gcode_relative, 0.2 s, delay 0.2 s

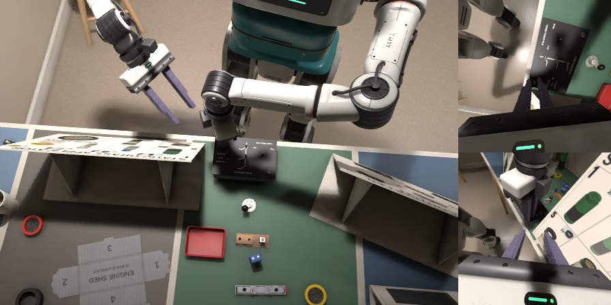R 378 -178 125, 26 64 -72, 93 -38 0, 50. L 394 -70 61, 0 0 -100, 82 57 0, 16. Base. Camera 785 84 1023, -35 -12 -93, -31 95 0

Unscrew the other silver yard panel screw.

T2 G91 G1 X0.0 Y0.0 Z0.0 A-0.1 B0.1 C-1.1 S0.4
